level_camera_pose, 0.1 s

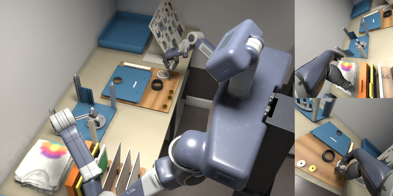R 129 1129 1327, 0 100 0, -96 0 29, 10, tips 15 33 125, 24 57 125, 6 60 126, -10 43 56, -22 42 51. L -296 973 748, 0 100 0, 37 0 -93, 96, tips 15 12 123, 21 -106 124, 4 -106 125, -13 -107 122, -28 -104 102. Base. Camera 2055, 0 72 69, 100 0 0
R532782582500600500404500529010t500500500i500500500m500500500r500500500l500500500 L426743437500600500537500407096t500500500i500500500m500500500r500500500l500500500 B500500500

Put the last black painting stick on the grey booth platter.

R524780571500600500404500529000t500513496i499495498m499492497
